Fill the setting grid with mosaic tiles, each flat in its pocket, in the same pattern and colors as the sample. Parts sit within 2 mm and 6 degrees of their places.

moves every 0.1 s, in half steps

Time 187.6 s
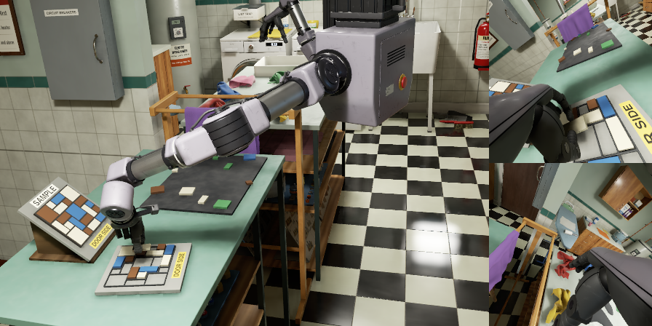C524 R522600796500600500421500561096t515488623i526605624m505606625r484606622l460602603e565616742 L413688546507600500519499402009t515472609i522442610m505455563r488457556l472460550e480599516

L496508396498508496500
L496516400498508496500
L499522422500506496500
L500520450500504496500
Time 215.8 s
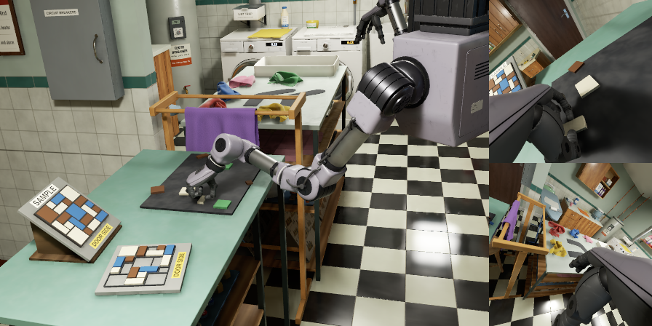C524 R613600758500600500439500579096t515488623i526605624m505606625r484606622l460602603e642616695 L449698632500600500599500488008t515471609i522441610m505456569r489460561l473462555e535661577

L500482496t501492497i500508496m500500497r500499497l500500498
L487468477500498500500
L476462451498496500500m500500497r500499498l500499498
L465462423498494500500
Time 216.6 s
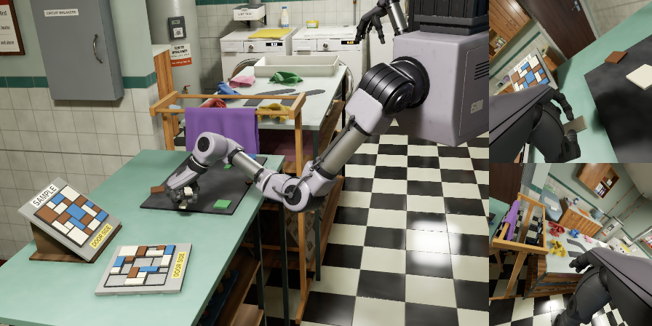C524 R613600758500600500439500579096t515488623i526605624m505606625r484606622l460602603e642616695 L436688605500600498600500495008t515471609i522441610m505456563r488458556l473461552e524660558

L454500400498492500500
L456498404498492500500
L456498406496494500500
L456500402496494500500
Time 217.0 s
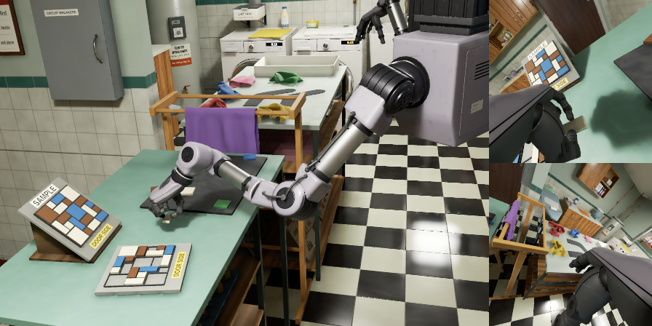C524 R613600758500600500439500579096t515488623i526605624m505606625r484606622l460602603e642616695 L426688583500600496600500500008t515471609i522441610m505455562r488457556l472460551e517655540

L456500404498492502500
L456498404498492502500
L454498402498494500500
L454498402498494500500
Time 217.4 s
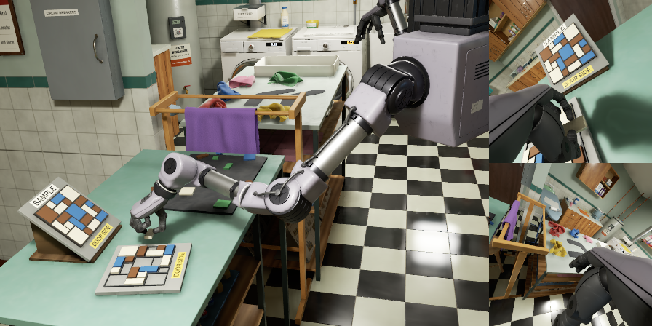C524 R613600758500600500439500579096t515488623i526605624m505606625r484606622l460602603e642616695 L416688562500600494600500506008t515471609i522441610m505455562r488457556l472460551e512647525

L456500404498492502500
L454508402496492502500
L456516406496494500500
L467516427498494500500
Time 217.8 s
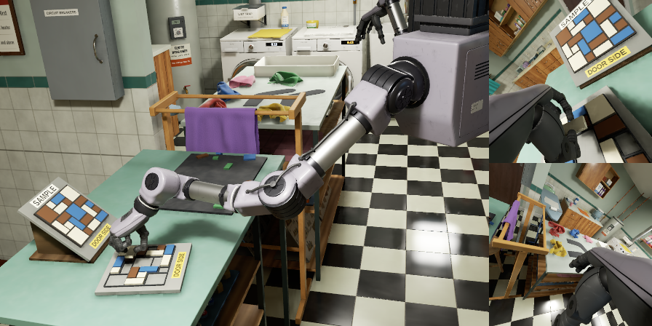C524 R613600758500600500439500579096t515488623i526605624m505606625r484606622l460602603e642616695 L406690542500600492599501511008t515471609i522441610m505455562r488457556l472460551e508640518

L476516449
L489514476
L496512492
L500508500
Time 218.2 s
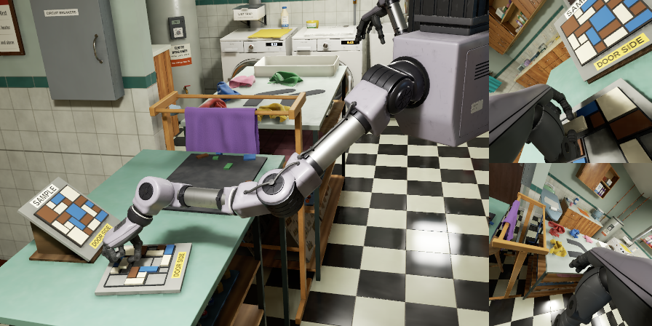C524 R613600758500600500439500579096t515488623i526605624m505606625r484606622l460602603e642616695 L404693537500600492599501512008t515471609i522441610m505455562r488457556l472460551e507639519

hold
hold
hold
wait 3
L500506500498500500500
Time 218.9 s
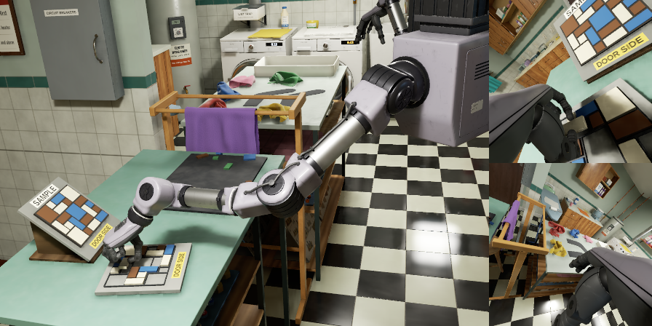C524 R613600758500600500439500579096t515488623i526605624m505606625r484606622l460602603e642616695 L404693537500600492599501512008t515471609i522441610m505455562r488457556l472460551e507639519

L502512500
L502512500498500500500
L500510498
L498506502
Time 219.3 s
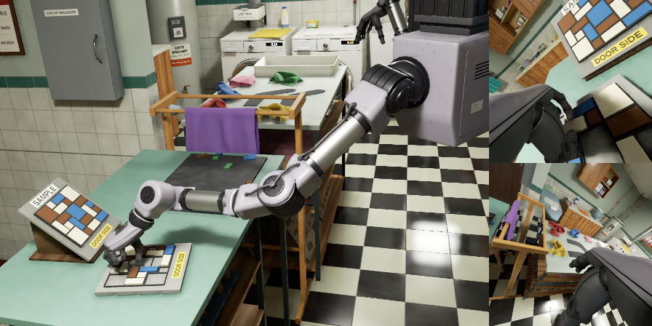C524 R613600758500600500439500579096t515488623i526605624m505606625r484606622l460602603e642616695 L404696537500600491599501512008t515471609i522441610m505455562r488457556l472460551e508641521

L500502504
L500500504
hold
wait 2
Lt501496499i500504498
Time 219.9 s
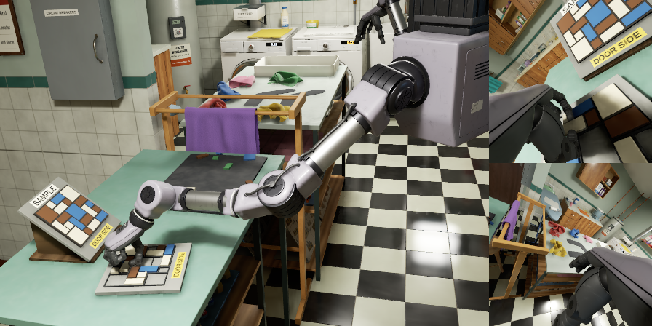C524 R613600758500600500439500579096t515488623i526605624m505606625r484606622l460602603e642616695 L404696538500600491599501512008t515471609i522441610m505455562r488457556l472460551e508641522

L500500500498500500500t501500500i500501500
Lt500501500i500499500
L500498500t500501500
L500490500t499502500i500498500
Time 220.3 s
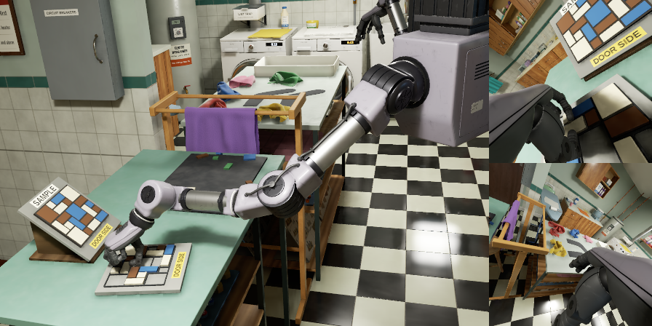C524 R613600758500600500439500579096t515488623i526605624m505606625r484606622l460602603e642616695 L404696538500599490599502512009t516472609i522441610m505455562r488457556l472460551e508641522

L502480504502502500500t500503500i501494500m500501504r500501504l500501503
L515474521502506500500t500506501i501491500m500502507r500501505l500501504
L530472543502512500500t500508499i501489499m500502508r500501505l500501505
L545476568502520498500t500507500i501492500m500500506r500501505l500501505
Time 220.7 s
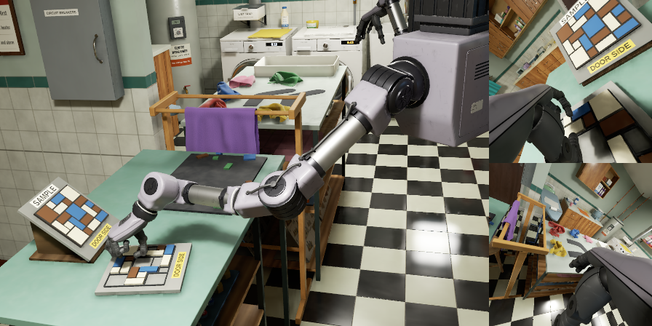C524 R613600758500600500439500579096t515488623i526605624m505606625r484606622l460602603e642616695 L407691542499600491600502507018t515478609i523432610m505457569r488458560l473461555e509640517

L554482582502524498500t500503499m500499505r500501505l500501504
L560490588502526498500r500501504l500501503
L560498588502526498500t500499500m500500502r500501503
L558500588502526498500
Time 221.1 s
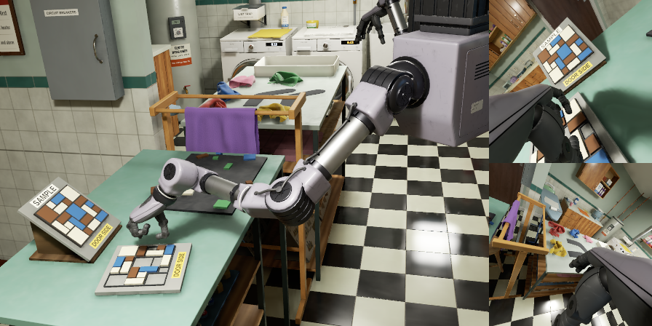C524 R613600758500600500439500579096t515488623i526605624m505606625r484606622l460602603e642616695 L419688560498600492599501489024t515481608i523428610m505456574r489460565l473462559e512643514

L560500590502526498500
L560502588502526498500
L558502588502524496500
L556500588502524496500
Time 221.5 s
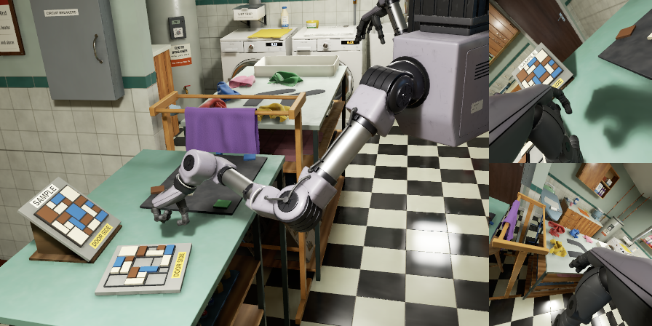C524 R613600758500600500439500579096t515488623i526605624m505606625r484606622l460602603e642616695 L432688579498600493596500471023t515480609i523428610m505456574r489460566l473463559e517651521

L556500588502526498500
L558500586502526498500
L558500588502526498500
L556500586502524498500
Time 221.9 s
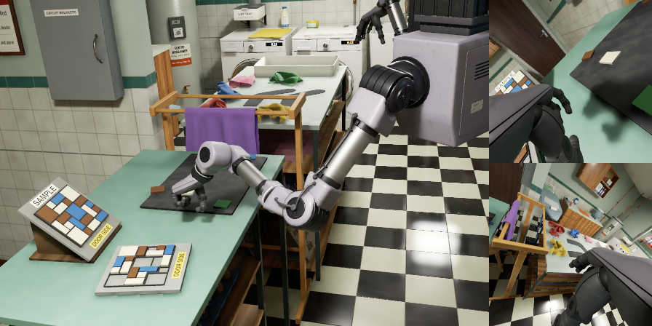C524 R613600758500600500439500579096t515488623i526605624m505606625r484606622l460602603e642616695 L443688596498600494589499455023t515480609i523428610m505456574r489460566l473463559e524660533

L558502586502524498500
L558502588502526498500
L558500588502526498500
L558500586502524498500
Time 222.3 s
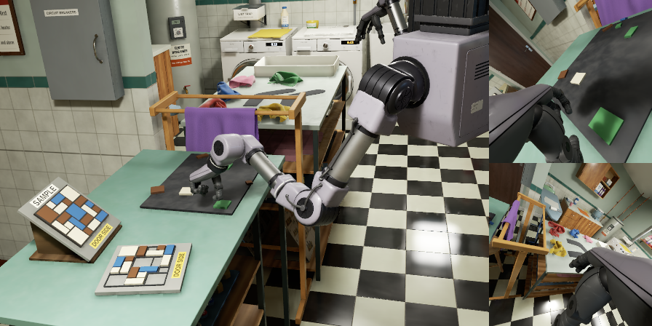C524 R613600758500600500439500579096t515488623i526605624m505606625r484606622l460602603e642616695 L457688617498600496578499437023t515480609i523428610m505456574r489460566l473463559e532666550

L558502588502524498500
L558502588502526498500
L558500588502526498500
L558500588502526498500
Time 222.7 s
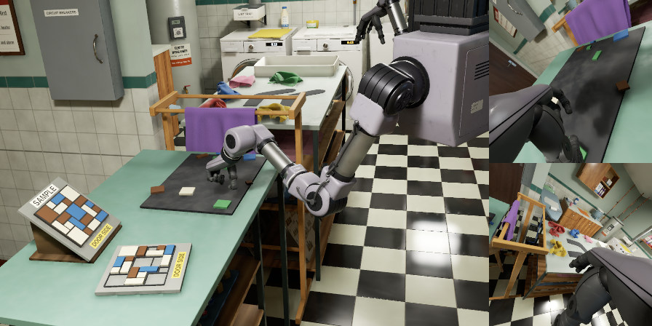C524 R613600758500600500439500579096t515488623i526605624m505606625r484606622l460602603e642616695 L470688636499600498564499423023t515480609i523428610m505456574r489460566l473463559e541667566

L558502588502526498500
L558510588502524500500
L556518584502524500500
L543520566502520498500
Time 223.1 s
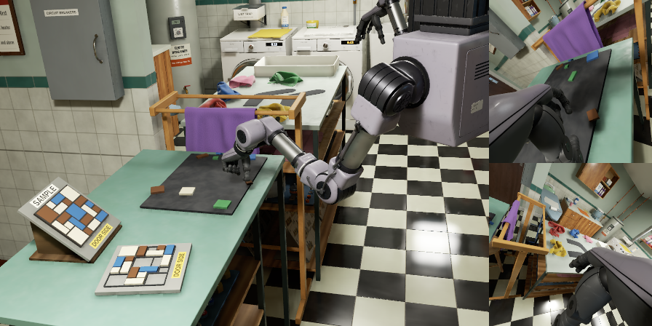C524 R613600758500600500439500579096t515488623i526605624m505606625r484606622l460602603e642616695 L483690655499600499549500413023t515480609i523428610m505456574r489460566l473463559e550665581

L530518547502514498500
L515514523
L506512506
L500508500
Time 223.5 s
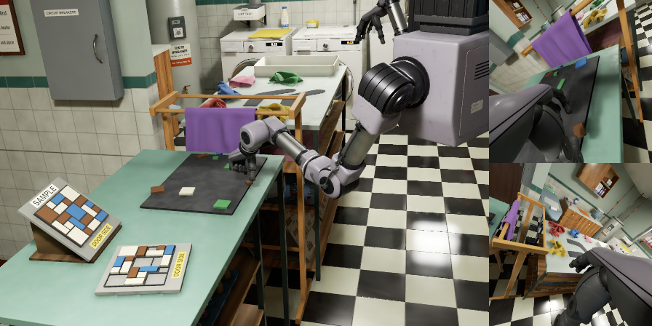C524 R613600758500600500439500579096t515488623i526605624m505606625r484606622l460602603e642616695 L487693661500600500543500410023t515480609i523428610m505456574r489460566l473463559e552664585

hold
hold
hold
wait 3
L500510498500498500500t500496500i500504500
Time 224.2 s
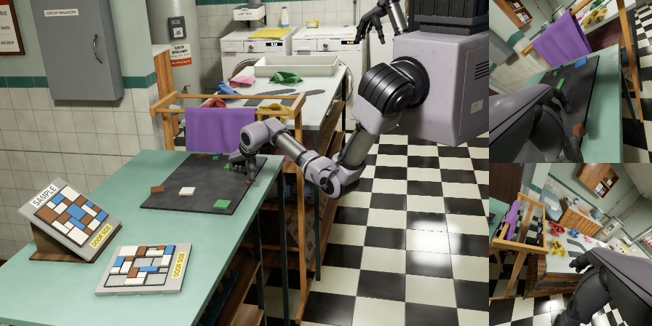C524 R613600758500600500439500579096t515488623i526605624m505606625r484606622l460602603e642616695 L487694661500600500544500410023t515480609i523428610m505456574r489460566l473463559e552664585

L500520498500494500500t500495500i499505500
L500524498i499505500
L500518500t500497500i499505500
Li499505500
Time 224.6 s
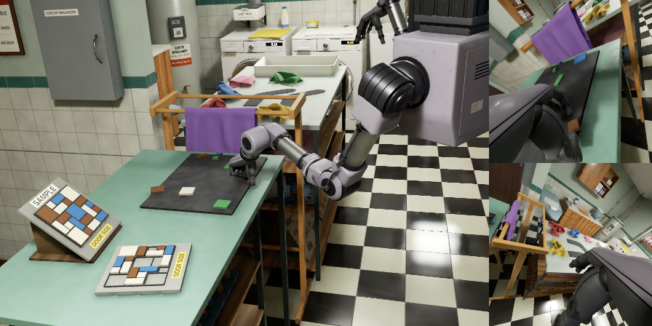C524 R613600758500600500439500579096t515488623i526605624m505606625r484606622l460602603e642616695 L487698661500600500546500411015t515475609i523434610m505456574r489460566l473463559e553665584

Lt500499500i499505500
Lt500498500i499505500
Lt500497500i499505500
Lt500496500i500506500
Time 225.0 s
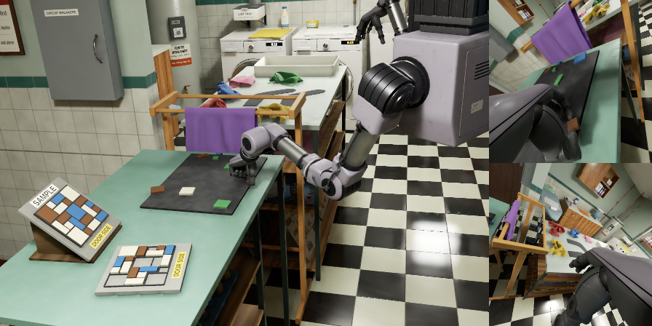C524 R613600758500600500439500579096t515488623i526605624m505606625r484606622l460602603e642616695 L487698661500600500546500411010t515473609i522440610m505456574r489460566l473463559e553665584

Lt500498500i500501500
Lt500498499i500502498r500500499
L500502500t501496497i500504496m500500497r500500497l500500498
Lt501494497i500507496
Lm500500497r500500497l500500497
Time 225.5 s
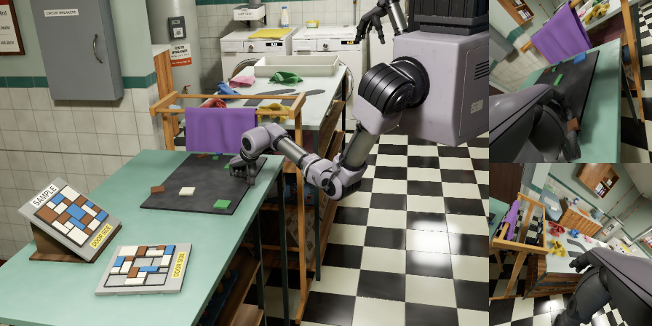C524 R613600758500600500439500579096t515488623i526605624m505606625r484606622l460602603e642616695 L487698661500600500546500411008t515472608i522441609m505456572r489460564l473462558e553665584

Lt501493498i500507497m500500497r500500497
Lm500500497l500500498
L500498500m500500497r500500497l500500498
L500490500m500500497r500500497l500500498
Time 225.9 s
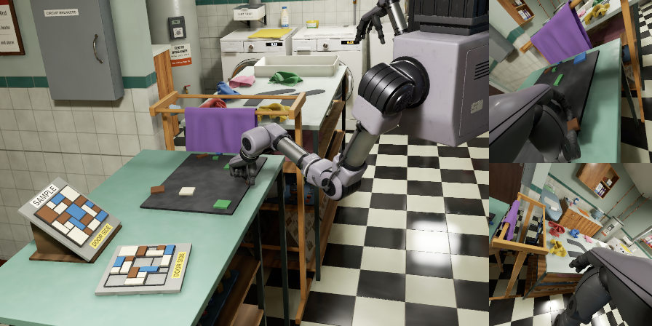C524 R613600758500600500439500579096t515488623i526605624m505606625r484606622l460602603e642616695 L487698661500600500546500411008t515472608i522441610m505456568r489460561l473462555e553665584

L498480498
L484472489502502502500m500500497r500499497l500499498
L467466475504506504500
L450464460504510506500
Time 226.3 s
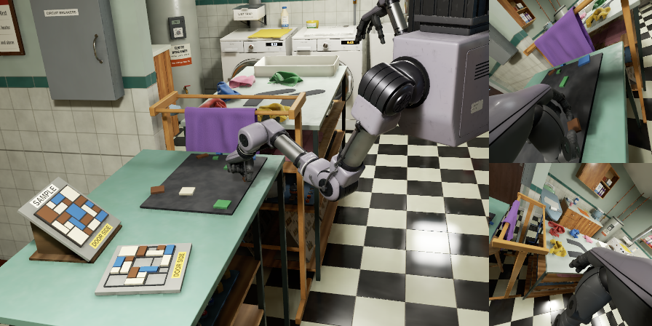C524 R613600758500600500439500579096t515488623i526605624m505606625r484606622l460602603e642616695 L483693658498600502544502410008t515472609i522441609m505456565r488459557l473462553e550665582

L442466446504512506500m500499498r500499499l500499498
L441478436504512506500
L443492430502510504500
L445500428500510502500r500498499l500499499
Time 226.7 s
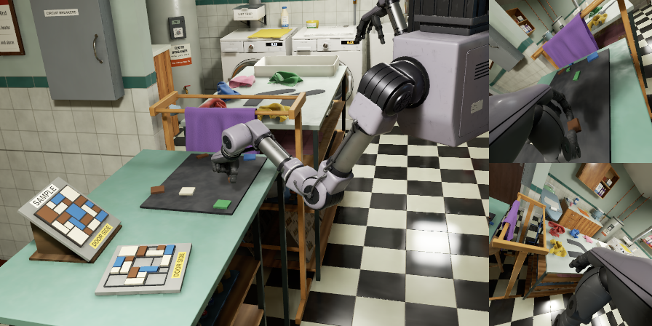C524 R613600758500600500439500579096t515488623i526605624m505606625r484606622l460602603e642616695 L471688645494600504536506407009t515472609i522442609m505455563r488458556l472461551e537665569

L443500424500512504500
L447500420500510504500
L446500414500510504500
L446498414498510502500
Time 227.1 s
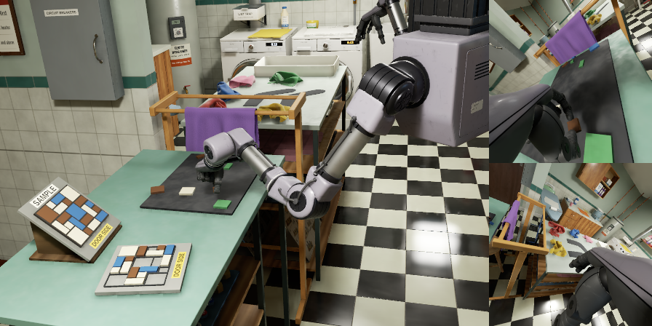C524 R613600758500600500439500579096t515488623i526605624m505606625r484606622l460602603e642616695 L459688628492600505528507404009t515472609i522442609m505455563r488457555l472460550e525662550

L448500410496508502500
L450500406496508502500
L454500404496508500500
L454500402496506500500
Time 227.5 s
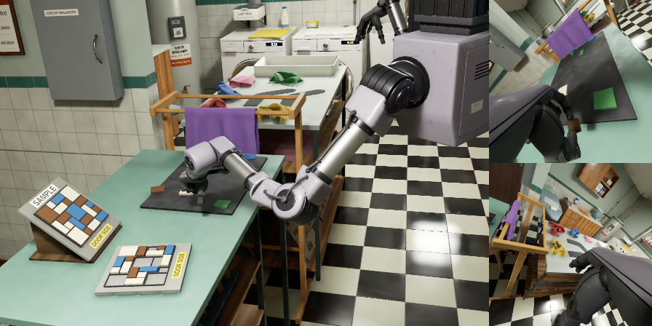C524 R613600758500600500439500579096t515488623i526605624m505606625r484606622l460602603e642616695 L448688608491600502522504403009t515472609i522442609m505455563r488456555l472460550e515652530

L458500400496506498500
L464500399496506498500
L464498395496504498500
L470500399496504496500
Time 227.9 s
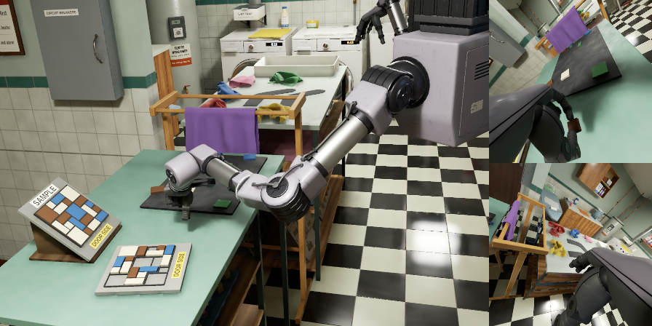C524 R613600758500600500439500579096t515488623i526605624m505606625r484606622l460602603e642616695 L439688586491600500519501402009t515472609i522442609m505455563r488456555l472460550e509637512

L472500403496504496500
L476500403498504496500
L478500405498504494500
L480500409
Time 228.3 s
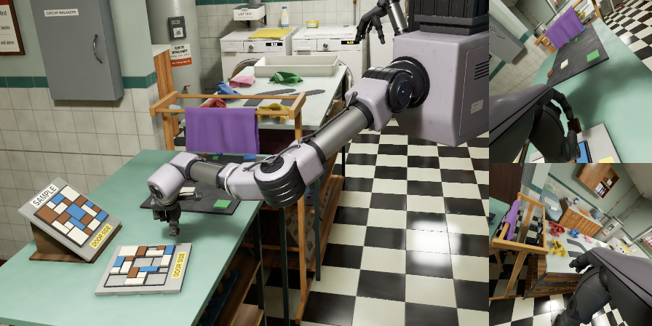C524 R613600758500600500439500579096t515488623i526605624m505606625r484606622l460602603e642616695 L433688564494600498516499401009t515472609i522442609m505455563r488456555l472460550e506622502

L484500417500502496500
L487500419500504494500
L487502420
L491512426502502494500
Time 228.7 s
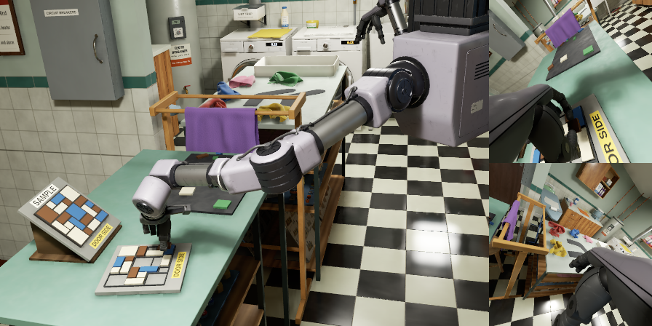C524 R613600758500600500439500579096t515488623i526605624m505606625r484606622l460602603e642616695 L430688547497600498514499401009t515472609i522442609m505455563r488456555l472460550e504613499

L493520430502502494500
L498520448502502496500
L500518464
L499514482500500498500
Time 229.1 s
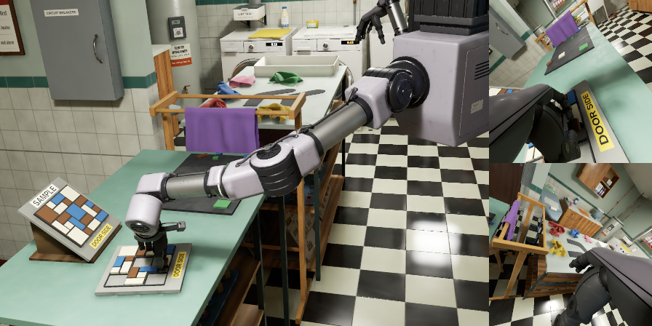C524 R613600758500600500439500579096t515488623i526605624m505606625r484606622l460602603e642616695 L429692535500600500512500401009t515472609i522442609m505455563r488456555l472460550e504616500

L498512494
hold
L500502500
hold
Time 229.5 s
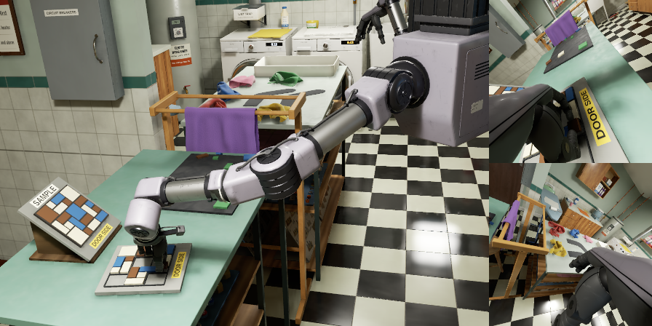C524 R613600758500600500439500579096t515488623i526605624m505606625r484606622l460602603e642616695 L429694535501600500512500401009t515472609i522442609m505455563r488456555l472460550e504618502

hold
hold
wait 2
L500502500501500512500
L500504502501500524500
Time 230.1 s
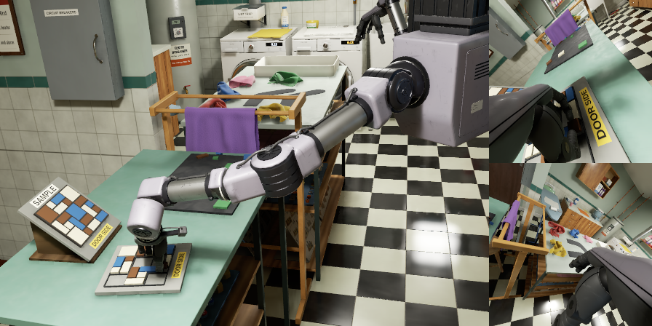C524 R613600758500600500439500579096t515488623i526605624m505606625r484606622l460602603e642616695 L429694535497600500513500401009t515472609i522442609m505455563r488456555l472460550e505616500

L502504502501500528500
L504506506503500526500
L504508502501500516500
L502508500
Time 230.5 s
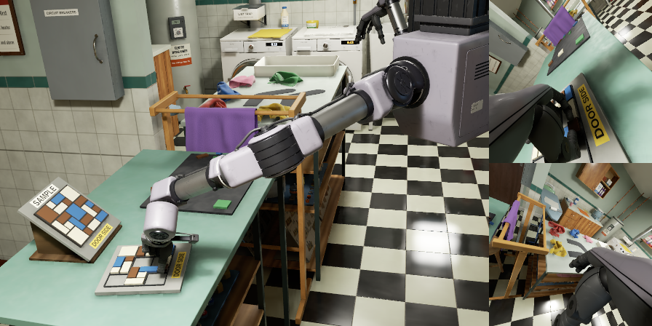C524 R613600758500600500439500579096t515488623i526605624m505606625r484606622l460602603e642616695 L429695535480598500512503401009t515472609i522442609m505455563r488456555l472460550e504603495

L502504500
L504502502
L504502500
hold
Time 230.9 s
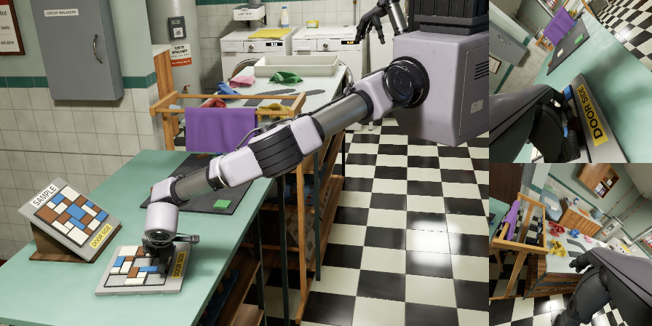C524 R613600758500600500439500579096t515488623i526605624m505606625r484606622l460602603e642616695 L429695535480598501512503401009t515472609i522442609m505455563r488456555l472460550e504603495

hold
Lt502494497i500504498
L502502502500500502500t501498499i500502499
Lt500501500i500499500
L502500500
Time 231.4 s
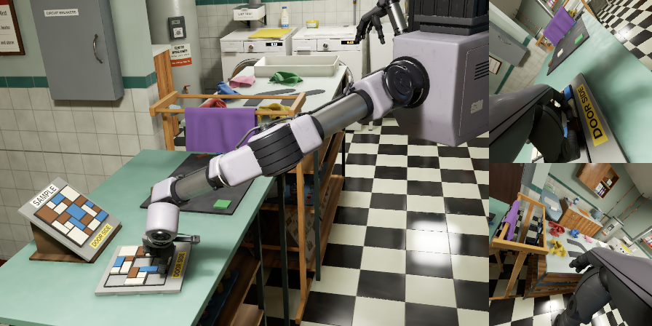C524 R613600758500600500439500579096t515488623i526605624m505606625r484606622l460602603e642616695 L429695535479598500512503401009t514472609i522442609m505455563r488456555l472460550e504603495

L502492500t500501500i500498500
L498480502500500498500t500502500
L486474509502500500500t501503500i501494501m500501504r500502503l500501503
L479476517502498502500t501505500i501491501m500500506r500503506l501502505
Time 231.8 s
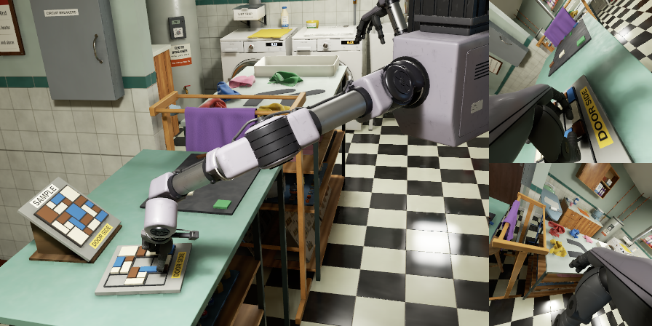C524 R613600758500600500439500579096t515488623i526605624m505606625r484606622l460602603e642616695 L428692536479598501513504401012t515475609i522439609m505456564r488457556l472460551e503599496

L473476525502496502500t501507500i501489501m500500506r500502507l501503506
L467474533502496502500i501491500m500500506r500502506l500501505
L474482537504496502500t500502500m500501505r500501505l500500504
L480490539504494500500m500501504
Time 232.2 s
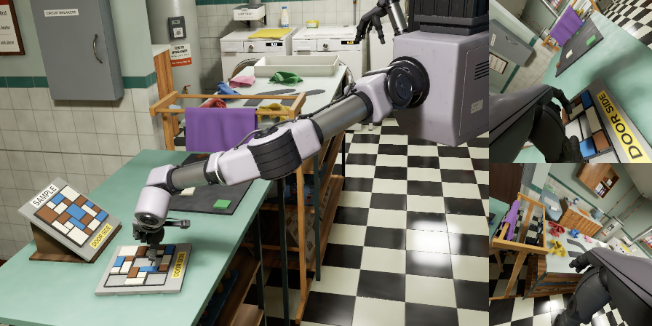C524 R613600758500600500439500579096t515488623i526605624m505606625r484606622l460602603e642616695 L423687542478598502515506401024t515481609i523427610m505456572r489460564l473462558e504606497

L482494545504494500500
L482496553504492500500m500500501l500500501
L484496559504492500500r500500501
L487496565504492500500
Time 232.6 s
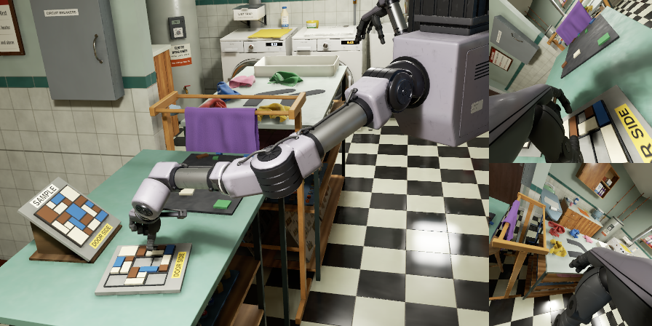C524 R613600758500600500439500579096t515488623i526605624m505606625r484606622l460602603e642616695 L419686553480598504520508402024t515481609i523427610m505457574r489460566l473462559e505618501

L489496571504492500500
L491496580506490498500
L496496584506490498500
L498496588506490498500
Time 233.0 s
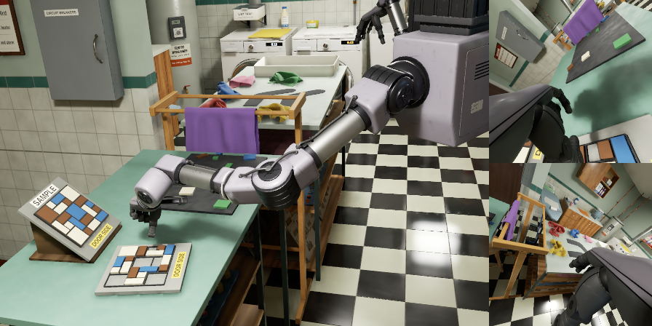C524 R613600758500600500439500579096t515488623i526605624m505606625r484606622l460602603e642616695 L417685570481598506527511404024t515481609i523427610m505457574r489460566l473462560e505630512

L502498596506490496500
L506498600506488496500
L513500606506488494500
L517502605504488492500
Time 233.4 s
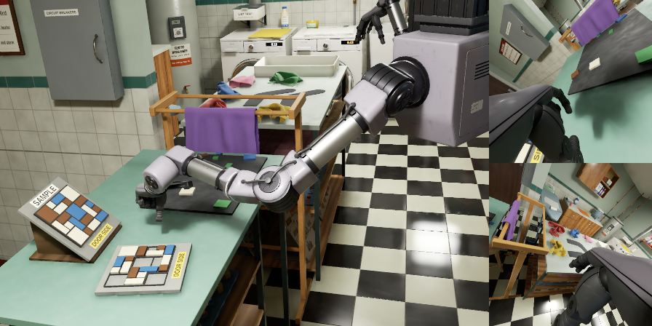C524 R613600758500600500439500579096t515488623i526605624m505606625r484606622l460602603e642616695 L419685592485598509535514407024t515481609i523427610m505457574r489460566l473462560e505641528

L523502605504486492500
L529504605504486492500
L535506607502486490500
L537506607499484488500
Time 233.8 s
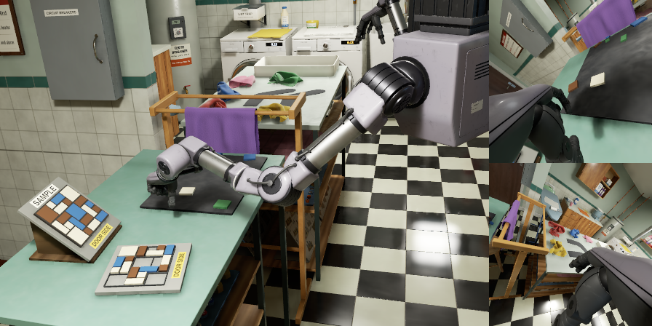C524 R613600758500600500439500579096t515488623i526605624m505606625r484606622l460602603e642616695 L424686612490599510544514411024t515481609i523427610m505457574r489460566l473462560e509648548

L542506600497484488500
L548506594495484488500
L552506590493484488500
L556508588491482488500
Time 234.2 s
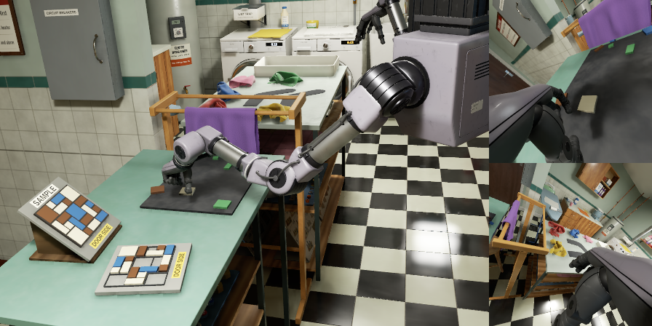C524 R613600758500600500439500579096t515488623i526605624m505606625r484606622l460602603e642616695 L436687635499600506557506418024t515481609i523427610m505457574r489460566l473462560e515651568

L558506582490482490500
L557504576490484490500
L547502558492486494500
L534500539494490496500
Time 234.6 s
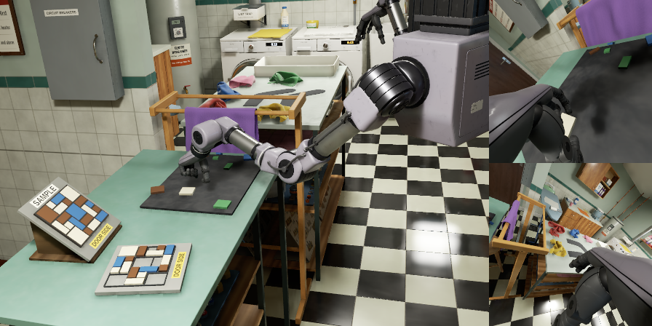C524 R613600758500600500439500579096t515488623i526605624m505606625r484606622l460602603e642616695 L448688651506600500566496425024t515481609i523427610m505457574r489460566l473462560e523650583

L517500517496496498500
L504500506
hold
hold
